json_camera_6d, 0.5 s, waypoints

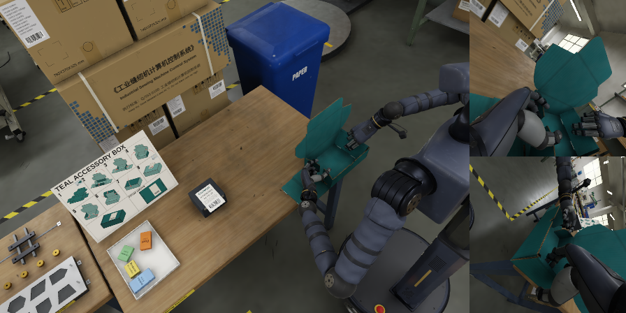R 529 -59 1472, -14 29 95, -79 54 -28, 48, tips 15 16 124, 23 78 125, 6 78 125, -10 40 66, -21 39 60. L 366 40 1393, 78 -48 39, 62 57 -54, 33, tips 20 -14 125, 16 -80 126, 7 -44 73, -9 -40 65, -21 -40 58. Base. Camera 2047, -14 -60 -79
{"right": {"position": [0.529, -0.059, 1.472], "rotation": [0.593, 0.791, -0.150, -0.793, 0.542, -0.280], "gripper": 0.048, "thumb": [0.015, 0.016, 0.124], "index": [0.023, 0.078, 0.125], "middle": [0.006, 0.078, 0.125], "ring": [-0.010, 0.040, 0.066], "little": [-0.021, 0.039, 0.060]}, "left": {"position": [0.366, 0.040, 1.393], "rotation": [-0.036, -0.666, -0.745, 0.620, 0.570, -0.539], "gripper": 0.033, "thumb": [0.020, -0.014, 0.125], "index": [0.016, -0.080, 0.126], "middle": [0.007, -0.044, 0.073], "ring": [-0.009, -0.040, 0.065], "little": [-0.021, -0.040, 0.058]}, "base": [0.000, 0.000, 0.000]}

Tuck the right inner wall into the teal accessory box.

{"right": {"position": [0.520, -0.053, 1.472], "rotation": [0.595, 0.791, -0.143, -0.791, 0.545, -0.280], "gripper": 0.040, "thumb": [0.015, 0.021, 0.124], "index": [0.023, 0.079, 0.125], "middle": [0.006, 0.072, 0.125], "ring": [-0.010, 0.040, 0.066], "little": [-0.021, 0.039, 0.060]}, "left": {"position": [0.365, 0.043, 1.396], "rotation": [-0.035, -0.669, -0.742, 0.620, 0.568, -0.541], "gripper": 0.036, "thumb": [0.015, -0.012, 0.125], "index": [0.015, -0.082, 0.126], "middle": [0.007, -0.044, 0.072], "ring": [-0.010, -0.040, 0.065], "little": [-0.021, -0.040, 0.057]}, "base": [0.000, 0.000, 0.000]}
